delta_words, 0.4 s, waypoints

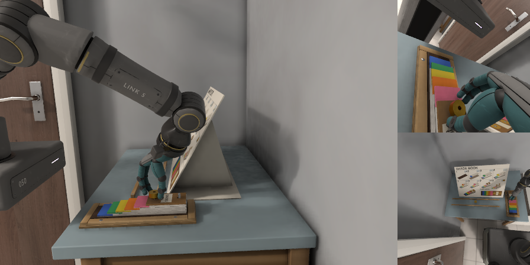R -109 264 631, 0 100 0, -74 0 67, 32, tips 13 17 105, 20 62 105, 6 61 105. Base. Camera 1101, -1 20 98, 100 3 0

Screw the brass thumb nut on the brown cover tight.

R right 0 tipaway 0 close 14t500505499i500489500m500491500 B500500500
